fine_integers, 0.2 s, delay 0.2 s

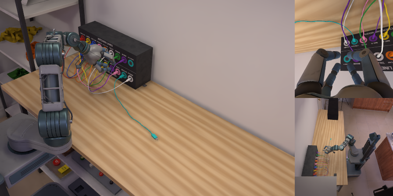R 598 30 205, 67 -27 -69, 72 48 51, 35, tips 0 -27 158, 27 0 158, 0 27 158, -27 0 158. Base. Camera -324 -940 1026, 63 48 -62, 64 -77 5
59849,2972,20510,12861,19543,1979,3472,0,-2691,15781,2667,0,15755,0,2681,15775,-2692,0,15777,0,0,0

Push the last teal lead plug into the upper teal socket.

56054,-6093,20556,15750,17718,528,3577,0,-2744,15779,2691,0,15770,0,2714,15767,-2763,0,15778,4,0,2
